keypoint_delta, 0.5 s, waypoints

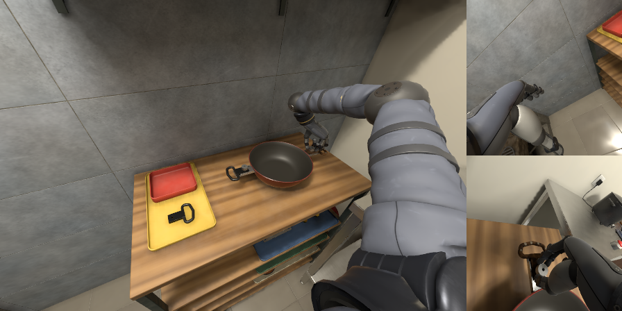R 345 432 592, 0 100 0, 96 0 -27, 19, tips 15 30 124, 24 63 126, 7 66 125, -10 40 66, -22 39 60. L -535 271 -20, 0 100 0, 45 0 -89, 96, tips 15 12 123, 21 -106 124, 4 -106 125, -13 -107 122, -28 -104 102. Base. Head -27 39. Camera 528, 0 63 78, 100 0 0

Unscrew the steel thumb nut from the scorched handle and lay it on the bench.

R502501499516501495482501505t500511496i498494498m499492498r500500492l501501494 L500500500 B500500500
